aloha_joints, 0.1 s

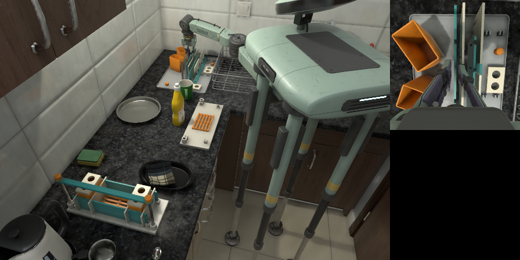R joints -4 100 -97 37 85 -87 68, 940 233 88, 28 -14 -95, -45 -89 0, 16. Torso joints 612. Base. Camera -719 579 907, 74 -17 -65, -22 -98 0
[-0.065, 1.749, -1.692, 0.654, 1.483, -1.516, 1.179, 0.13, 0.612, 0.000, 0.000, 0.000]

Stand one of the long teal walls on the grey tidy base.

[-0.060, 1.740, -1.691, 0.665, 1.478, -1.509, 1.187, 0.13, 0.612, 0.000, 0.000, 0.000]
